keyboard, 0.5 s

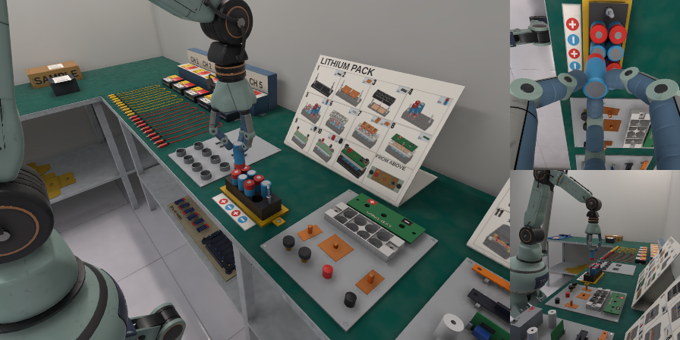R -56 323 578, 0 100 1, 99 0 15, 21, tips 0 -18 146, 17 10 146, -16 9 147. Base. Camera 490, -3 57 82, 100 5 0

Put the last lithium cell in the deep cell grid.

> d35 f24 s39 x15
